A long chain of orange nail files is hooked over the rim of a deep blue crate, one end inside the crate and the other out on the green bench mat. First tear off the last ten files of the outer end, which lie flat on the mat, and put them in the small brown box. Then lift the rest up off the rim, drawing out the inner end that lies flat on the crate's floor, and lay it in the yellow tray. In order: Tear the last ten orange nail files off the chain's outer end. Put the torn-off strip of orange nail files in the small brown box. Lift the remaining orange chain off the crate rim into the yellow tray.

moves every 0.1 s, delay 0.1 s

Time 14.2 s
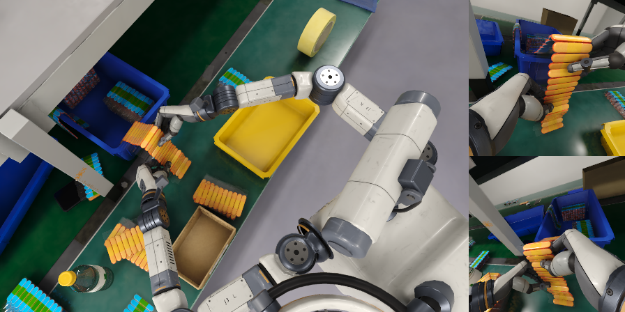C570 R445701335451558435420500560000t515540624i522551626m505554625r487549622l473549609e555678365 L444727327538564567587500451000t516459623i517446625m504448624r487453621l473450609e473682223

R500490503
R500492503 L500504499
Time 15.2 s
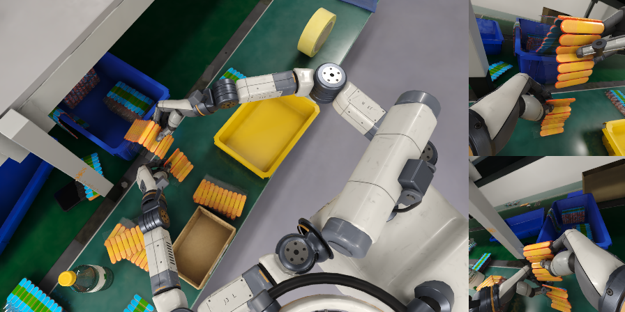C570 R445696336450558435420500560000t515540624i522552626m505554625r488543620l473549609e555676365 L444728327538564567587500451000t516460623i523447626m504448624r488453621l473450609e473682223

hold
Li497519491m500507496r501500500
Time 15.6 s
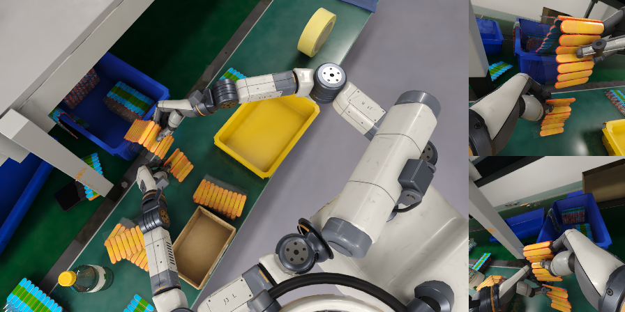C570 R445697336451558435420500560000t515540624i522552626m505554625r488543620l473549609e555676365 L444728327538564567587500451000t516460623i522447626m504448624r488453621l473450609e473682223

hold
hold
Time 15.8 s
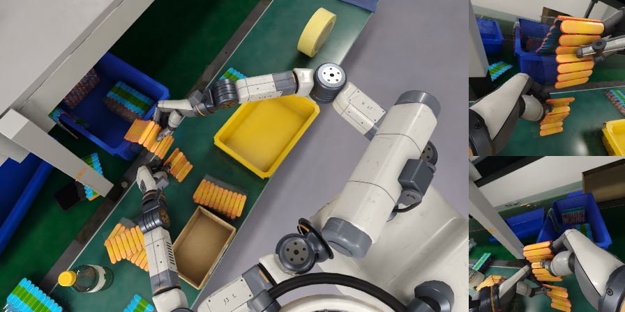C570 R445697336451558435420500560000t515540624i522552626m505554625r488543620l473549609e555676365 L444728327538564567587500451000t515459623i520446626m503448624r488453621l473450609e473682223

hold
Ri497481491
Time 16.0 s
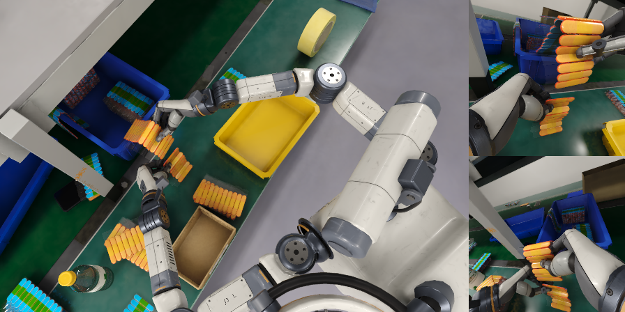C570 R445697336451558435420500560000t515540624i522552626m505554625r488543620l473549609e555676365 L444728327538564567587500451000t515459623i520446626m503448624r488453621l473450609e473682223

hold
Lt501476489i500521490
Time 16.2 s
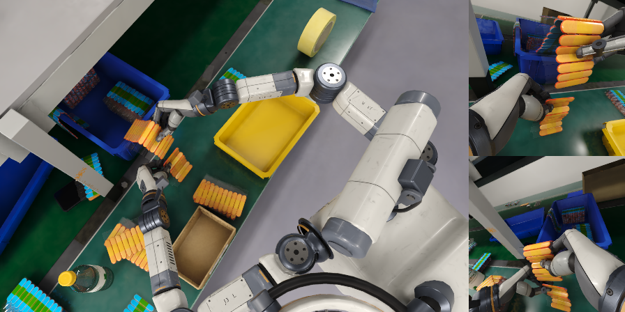C570 R445697336451558435420500560000t515540624i522552626m505554625r488543620l473549609e555676365 L444728327538564567587500451000t515459623i520446626m503448624r488453621l473450609e473682223

hold
hold
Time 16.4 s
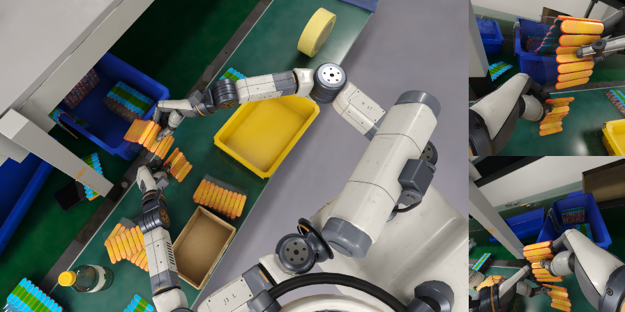C570 R445697336451558435420500560000t515540624i522551626m505554625r488543620l473549609e555676365 L444728327538564567587500451000t515459623i520446626m503448624r488453621l473450609e473682223

hold
hold
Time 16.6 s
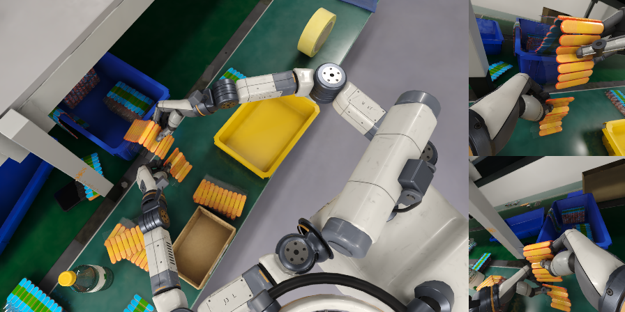C570 R445697336451558435420500560000t515540624i522551626m505554625r488543620l473549609e555676365 L444728327538564567587500451000t515459623i519446626m503448624r488453621l473450609e473682223

L504495493
L509489486
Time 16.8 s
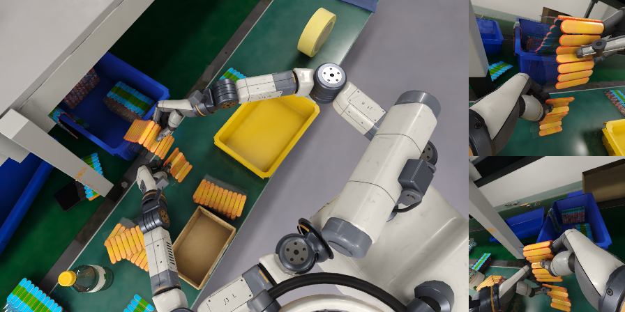C570 R445697336451558435420500560000t515540624i522551626m505554625r488543620l473549609e555676365 L444728327538564567587500451000t515459623i519446626m503448624r488453621l473450609e473682223

L513481479e517499477
Re500502501 L516474476e522501473
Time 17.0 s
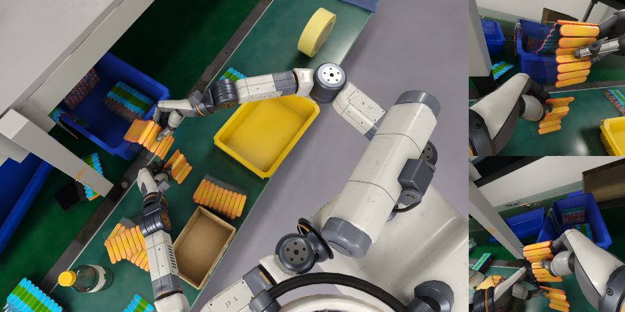C570 R445697336451558435420500560000t515540624i522551626m505554625r488543620l473549609e555676365 L446726324538564567587500451000t515459623i519446626m503448624r488453621l473450609e475681220

L515465477e522502475
L512458480e520502480
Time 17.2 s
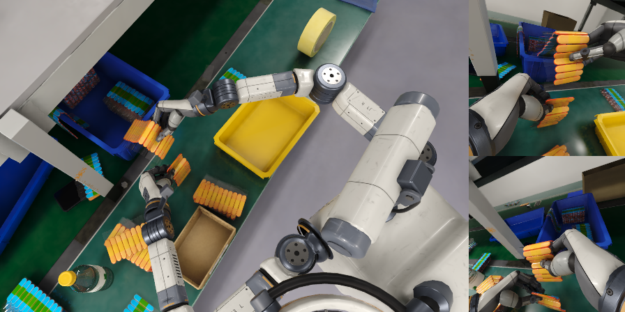C570 R445697336450558435420500560000t515540624i522551626m505554625r488543620l473549609e555677365 L449721319538564567587500451000t515459623i519446626m503448624r488453621l473450609e480682214

L510456482
L509454482500501500500
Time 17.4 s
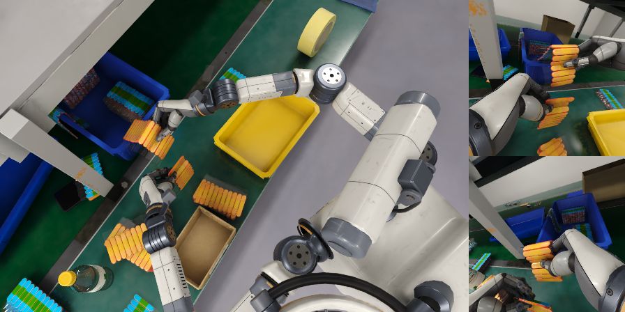C570 R445697336451558435420500560000t515540624i522551626m505554625r488543620l473549609e555677365 L452712315538564567587500451000t515459623i519446626m503448624r488453621l473450609e485682209

L512457478499501501500
L515463473498501502500t501477489i500521489m502507496r499500500
